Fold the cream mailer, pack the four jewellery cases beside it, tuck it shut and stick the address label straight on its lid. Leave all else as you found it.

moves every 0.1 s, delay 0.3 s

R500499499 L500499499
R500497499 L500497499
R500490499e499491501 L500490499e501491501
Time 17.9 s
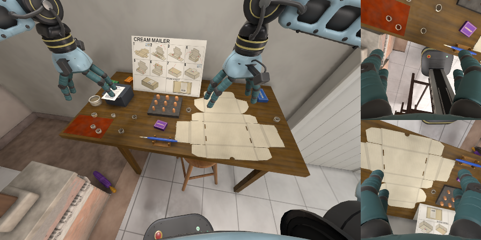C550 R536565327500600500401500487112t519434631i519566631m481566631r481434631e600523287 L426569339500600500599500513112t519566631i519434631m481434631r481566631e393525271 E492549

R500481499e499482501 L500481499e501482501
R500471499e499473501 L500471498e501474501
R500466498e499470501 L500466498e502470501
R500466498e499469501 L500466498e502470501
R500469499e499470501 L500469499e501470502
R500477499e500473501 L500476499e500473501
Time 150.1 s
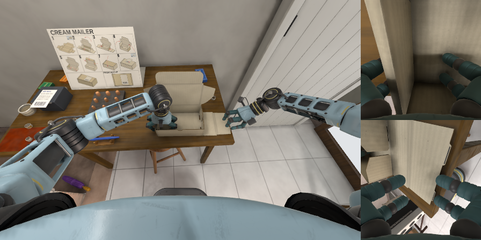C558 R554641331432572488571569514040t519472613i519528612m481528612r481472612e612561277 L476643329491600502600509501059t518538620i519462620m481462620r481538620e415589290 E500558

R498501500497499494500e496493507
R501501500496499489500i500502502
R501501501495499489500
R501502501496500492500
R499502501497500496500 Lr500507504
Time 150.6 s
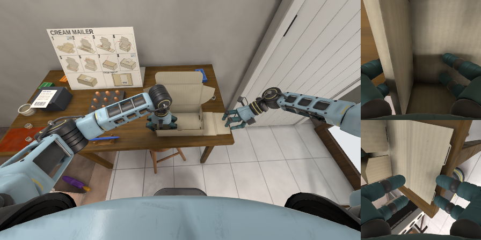C558 R554642331435575487574566512040t519472613i519528612m481528612r481472612e611560278 L476643329491600502600509501059t518538620i519462620m481462620r481538620e415589290 E500558

R497502500 Lr500506504
R494501500
R493501500i500504501
Ri500504501
Lr500506504
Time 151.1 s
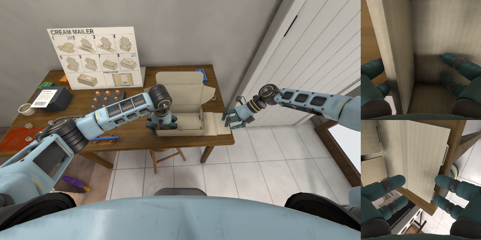C558 R554642331441579484579561510038t519472613i519527612m481528612r481472612e610558280 L476643329491600502600509501059t518538620i519462620m481462620r481539620e415589290 E500558

Ri500504502
hold
hold
R495501499
hold
R494500499
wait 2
R494501499
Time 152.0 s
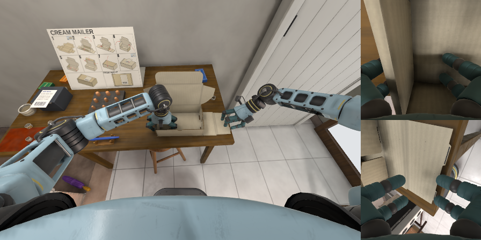C558 R553642331441579484579561510040t519472613i519528612m481528612r481472612e610558280 L476643329491600502600509501059t518538620i519462620m481462620r481538620e415589290 E500558

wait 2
R502501500
R510500500500500502500i500502501 L496510499
R518501504501504504500 L495503499
R525501508503509507500 L495496499r500506505
R526502511504512509500 L496495499
R524504511504514509500i500499499 L499496499r500502503
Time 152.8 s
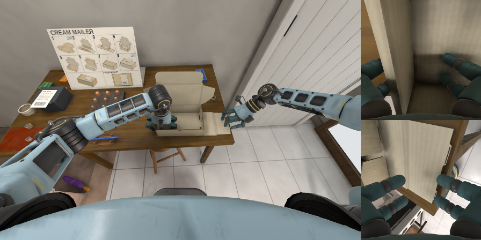C558 R555641331441579484579561510041t519472613i519529613m481528612r481472612e611558279 L476643329491600502600509501059t518538620i519462620m481462620r481539620e415589290 E500558

R518510508504511507500 L503498499r500501501
R511515505 L507499499r500499500
R505514502502504502500 L510500499r500499499
L511500499r500498498
L512500499r500497497
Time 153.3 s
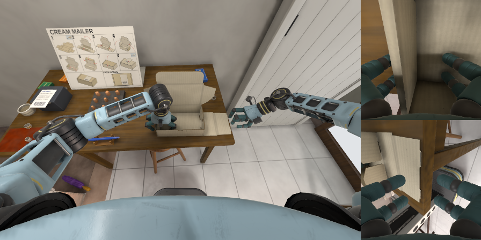C558 R564644335431572498572569501041t519472613i519529613m481528612r481472612e614561273 L476641328488599503599512501059t518538620i519462620m481462620r481542624e416588290 E500558

L512500499r500497497
L513500499
L512500500
L513500500
L512500500
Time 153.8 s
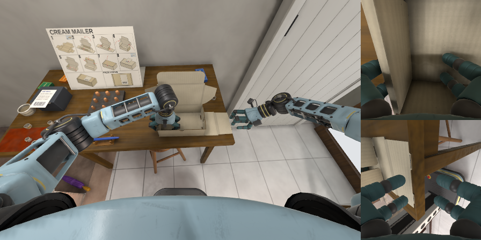C558 R564646335430572500572570501040t519472613i519529613m481528612r481472612e614563273 L481642328487599503599513501060t518538620i519462620m481462620r481539621e420588291 E500558

hold
hold
L498500499
L494501499
hold
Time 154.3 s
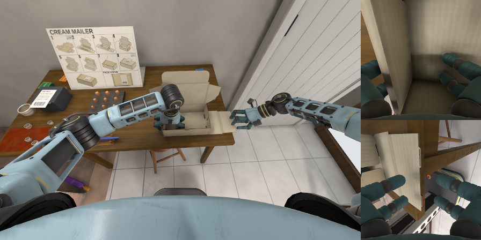C558 R564646335431572500572569501040t519472613i519529613m481528612r481472612e614563273 L485642328487599503599513501060t518538620i519462620m481462620r481538620e423588292 E500558

L495500499
hold
hold
L499500499
hold
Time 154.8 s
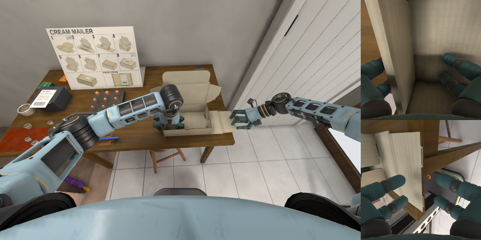C558 R564646335431572500572569501040t519472613i519529613m481528612r481472612e614563273 L484642328488599503599512501060t518538620i519462620m481462620r481538620e422588292 E500558

hold
hold
hold
R499499498 L498500498
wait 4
R491499505500498500500 L498503500500498500500
R484500510500496500500 L498506500500496500500
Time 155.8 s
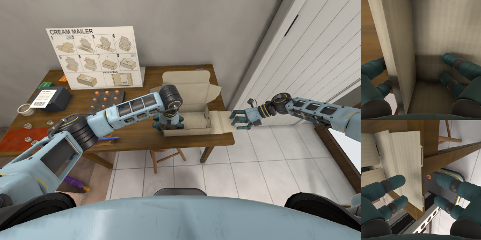C558 R564646335431572500572569501040t519472613i519529613m481528612r481472612e614563273 L483642328488599503599512501060t518538620i519462620m481462620r481538620e422588292 E500558

R478500510 L498510500
R477500506 L498512500
R481500502 L497512500
R486499500
R492497500 Lt500501501r500503503
R496494500e500495503
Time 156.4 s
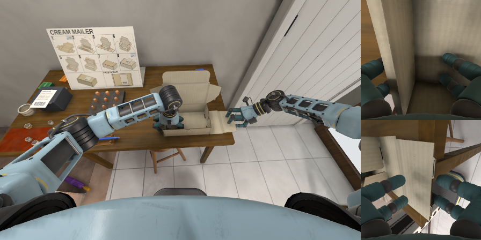C558 R558646338431572497572570503040t519472613i519529613m481528612r481472612e610564278 L484643329489599503599511504059t518537619i519462620m481462620r481536618e422589292 E500558

R498490500 Lt501502502r500504504
R499485501 L496509500r500505504
R499481500 Lt501503502
R498476500 Lr500505504
R495470500 Lr500506504
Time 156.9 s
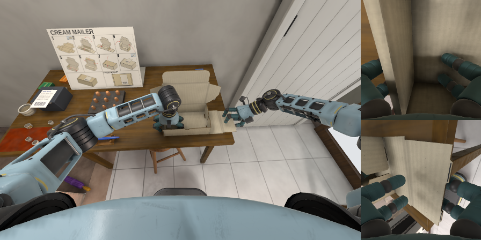C558 R556645338431572497572570503040t519472613i519529613m481528612r481472612e610562279 L484644329491600503599509505059t519537619i519462620m481462620r481536618e421589292 E500558

R491465500 Lt500503502
R486461500 Lr500506504
R480459500500499501500 Lr500507505
R475457499499499506500
R469457499499499513500
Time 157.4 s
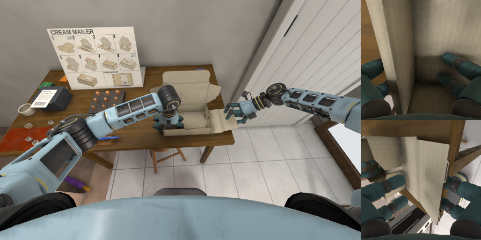C558 R554633338431572497572569503040t519472613i519529613m481528613r481472612e613557276 L484643329491600503599509504059t519537620i519462620m481462620r481536619e421589292 E500558

R463460498498500518500 Lr500508504
R458465498499500522500i500499499 Lt499503501
R455472496499502523500e498507502
R460480496500503522500 Lr500509504
R488489499503503511500
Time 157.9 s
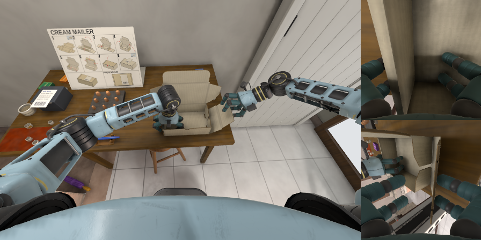C558 R542617338421561496561580503040t519472613i519529613m481528613r481472612e614555275 L484643329491600502600509504060t519538621i519462620m481462620r481536620e421589292 E500558

R521497504506501500500 Lt500503500
R548503508509500490500 Lr500510504
R561508509511499485500
R564515508512500483500i500501501 Lt500502500
R562523507512501483500 Lt501501500r500510504
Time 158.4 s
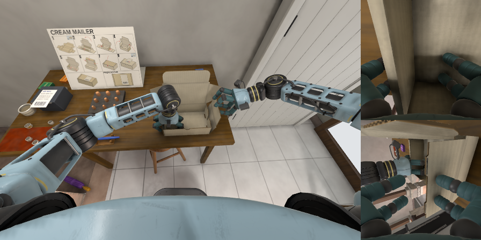C558 R540612338414550501550586506039t519472613i519528612m481528613r481472612e616556273 L484643329491600502600509504061t518539620i519462620m481462620r481537620e421589292 E500558

R560531507512502484500
R555536505511502485500 Lr500511504
R540528504508501489500 Lt500500501
hold
R509507501 Lt500499500
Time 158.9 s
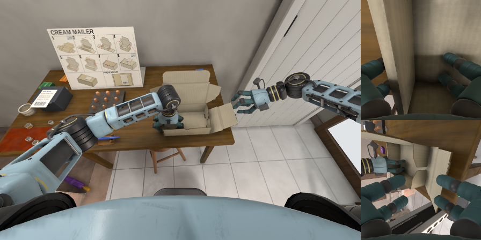C558 R561620341424565510565574517040t519472613i519529613m481528613r481472612e619556266 L484643329491600502600509504062t519540620i519462620m481462620r481537620e421589292 E500558

Lr500512504
hold
Lr500513504
hold
Lt499499500
